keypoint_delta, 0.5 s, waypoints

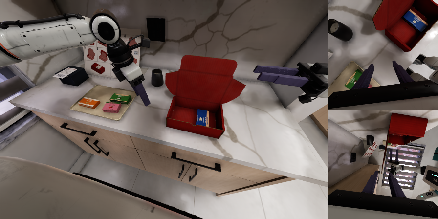R 327 191 340, -96 0 27, -27 0 -96, 39. L -94 315 358, 18 98 12, 56 -1 -83, 69. Base. Head 16 48. Camera 1346, 0 74 67, 100 0 0

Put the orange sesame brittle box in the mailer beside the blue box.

R500500500 L318511549465501462547499492 B500500500
